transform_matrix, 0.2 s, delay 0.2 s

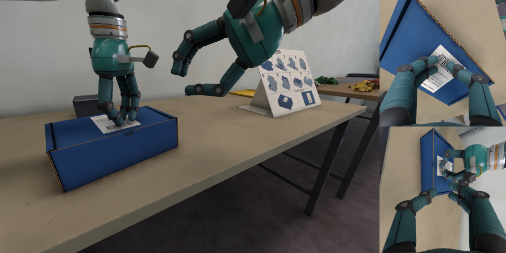R 474 3 957, 29 78 -56, 40 43 81, 22, tips 0 -20 145, 12 19 147, -12 19 147. L 509 143 874, 4 3 -100, -99 15 -4, 14, tips 0 15 144, 12 -17 146, -12 -17 146. Base. Head 0 22. Camera 192 0 980, 93 0 -37, 0 -100 0
right matrix: -0.869 0.400 0.291 0.474 0.459 0.431 0.777 0.003 0.185 0.809 -0.558 0.957; gripper: 0.022; thumb: 0.000 -0.020 0.145; index: 0.012 0.019 0.147; middle: -0.012 0.019 0.147
left matrix: -0.147 -0.988 0.042 0.509 -0.988 0.148 0.034 0.143 -0.040 -0.037 -0.999 0.874; gripper: 0.014; thumb: 0.000 0.015 0.144; index: 0.012 -0.017 0.146; middle: -0.012 -0.017 0.146
base: 0.000 0.000 0.000
head: -0.002 0.383

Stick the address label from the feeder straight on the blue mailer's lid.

right matrix: -0.869 0.403 0.288 0.474 0.459 0.434 0.775 -0.001 0.187 0.805 -0.562 0.956; index: 0.012 0.018 0.147
left matrix: -0.152 -0.988 0.030 0.494 -0.988 0.153 0.035 0.156 -0.040 -0.025 -0.999 0.868; gripper: 0.017; thumb: 0.000 0.018 0.145; middle: -0.012 -0.017 0.147
